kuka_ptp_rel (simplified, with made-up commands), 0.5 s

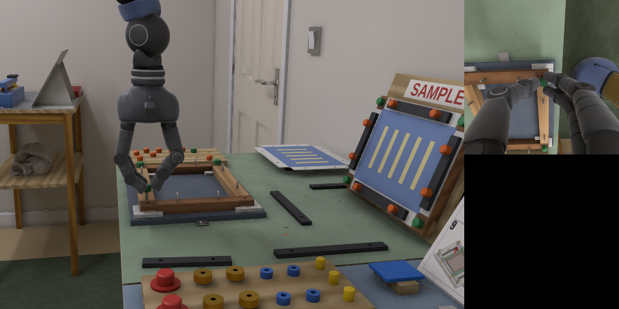R joints 118 34 -125 109 -66 16 -25, 737 -191 78, 0 0 -100, -99 -12 0, 5, tips 0 -15 177, 15 13 178, -15 13 178. Torso joints 625. Base. Camera 868 -1082 339, 3 97 -23, 100 -2 3

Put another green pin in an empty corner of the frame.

PTP_REL {A1 -0.82, A2 -0.24, A3 -0.04, A4 -0.32, A5 0.33, A6 -0.62, A7 0.01}
GRIP(0.0)
